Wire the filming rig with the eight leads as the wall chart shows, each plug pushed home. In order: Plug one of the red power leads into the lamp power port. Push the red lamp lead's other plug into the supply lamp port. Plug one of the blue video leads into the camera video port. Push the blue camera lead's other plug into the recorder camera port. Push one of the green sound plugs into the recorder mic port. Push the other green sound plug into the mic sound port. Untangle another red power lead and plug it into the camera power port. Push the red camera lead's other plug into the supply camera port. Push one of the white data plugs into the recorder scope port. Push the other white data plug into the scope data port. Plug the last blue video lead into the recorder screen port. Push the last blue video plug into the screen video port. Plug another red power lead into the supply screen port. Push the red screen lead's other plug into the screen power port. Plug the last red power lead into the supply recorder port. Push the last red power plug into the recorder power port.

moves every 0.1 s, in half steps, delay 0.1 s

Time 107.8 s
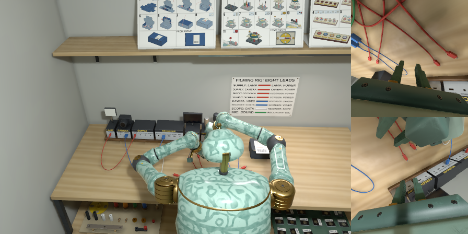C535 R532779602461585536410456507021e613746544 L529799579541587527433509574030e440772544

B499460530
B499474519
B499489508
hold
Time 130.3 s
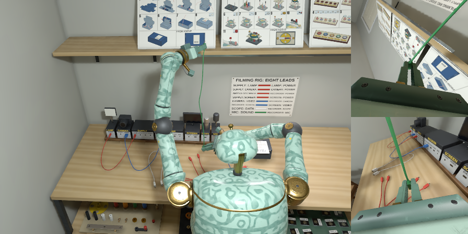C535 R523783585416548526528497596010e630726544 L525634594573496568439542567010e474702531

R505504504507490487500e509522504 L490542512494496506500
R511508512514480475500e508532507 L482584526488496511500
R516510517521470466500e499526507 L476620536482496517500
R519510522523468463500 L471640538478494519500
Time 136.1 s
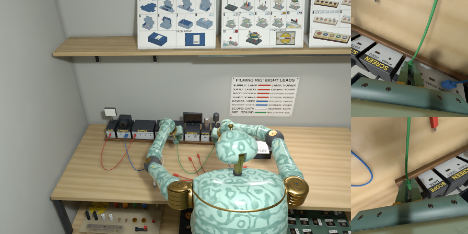C535 R545802623475584548407466510010e612742549 L489802633529583548404527510010e457769538

hold
L499498498
hold
hold
hold
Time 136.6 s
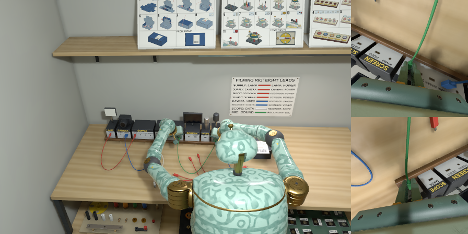C535 R545802624474584548407466510010e612742549 L489802633529583549404527510010e456770538

hold
L500498496
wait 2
L500496496500500500500
L499496498
L500496500
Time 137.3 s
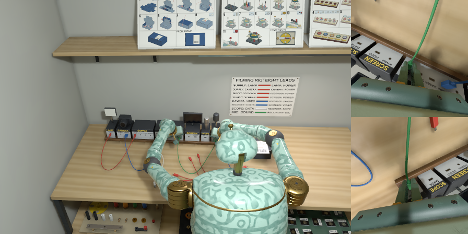C535 R545802624475584548407466510010e612742549 L489802633529582549404527510010e456770537

R500500500
hold
hold
R500500504
R500500513
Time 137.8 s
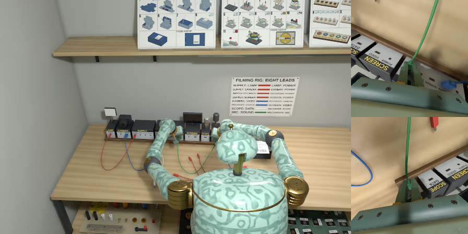C535 R545802624475584549407466510010e612742549 L489802633529583549404527510010e456770538

R501500520
R502500517
hold
R501500511
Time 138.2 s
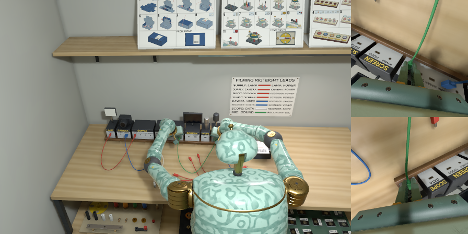C535 R545802626475584548407466510010e610743549 L489802633529583549404527510010e456770538

R499500507
R500500509
R501500511
hold
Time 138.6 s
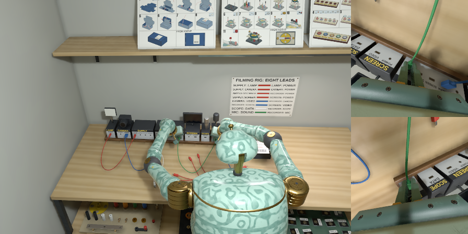C535 R545802626475584548407466510010e610744549 L489802633529583549404527510010e456770538

hold
hold
R500500500
R499500498
hold
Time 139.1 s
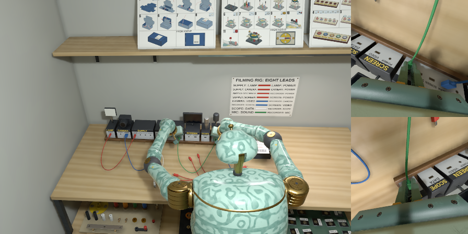C535 R545802626475584548407466510010e610744549 L489802633529583549404527510010e456770538

hold
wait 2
R498500496
hold
hold
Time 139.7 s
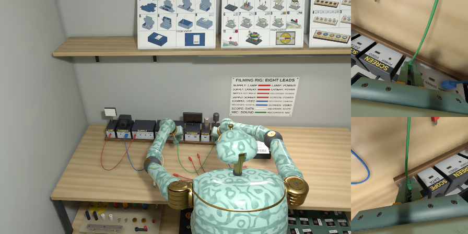C535 R545802626475584549407466510010e611743549 L489802633529583548404527510010e456770538

R499500498
R500500500
hold
hold
R499498498 L499498498500500500500
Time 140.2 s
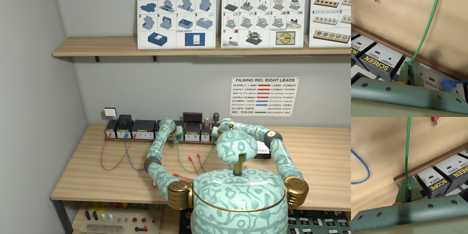C535 R545802626475584549407466510010e610743549 L489802633529583548404527510010e456770538

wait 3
R500498500500500500510 L500498500500500500510
R500498500500500500507 L500498500500500500507
hold
L501500497
